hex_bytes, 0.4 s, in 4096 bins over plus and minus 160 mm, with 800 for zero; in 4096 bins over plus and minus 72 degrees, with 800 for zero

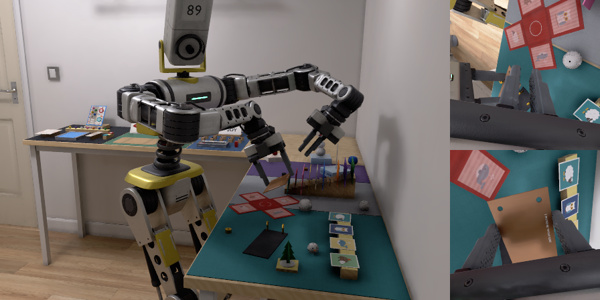R 159 376 1195, 43 88 -18, 86 -46 -21, 69. L 249 314 1276, -60 79 8, 79 61 -12, 14. Base. Camera 512, 0 24 97, 100 0 0

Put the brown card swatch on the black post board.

3F66DFA9EA01709886720C0893E96363081E831DF6800800800
